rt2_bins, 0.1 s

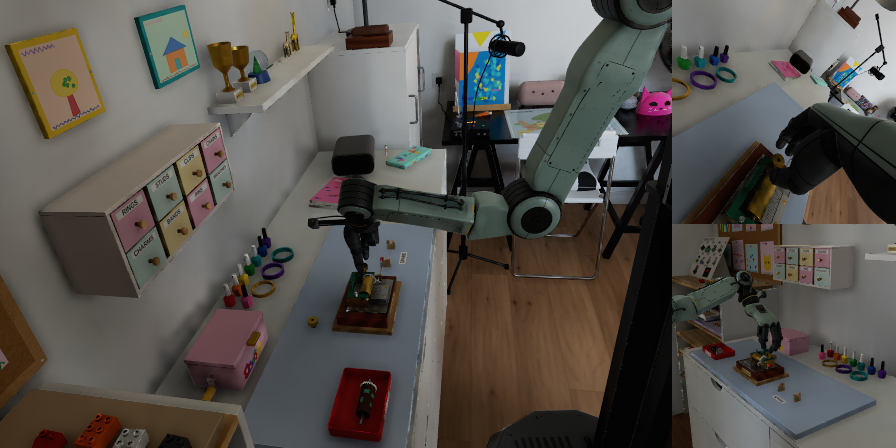R 574 -122 986, 0 -1 -100, -3 -100 1, 32, tips 20 30 149, 31 82 150, 8 81 150, -13 50 70. Camera 500 873 1658, 11 -86 -49, -99 -5 -12

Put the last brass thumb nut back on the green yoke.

0 137 136 128 128 128 159 178 128 128 128 128 128 128 128 127 128 128 128 129
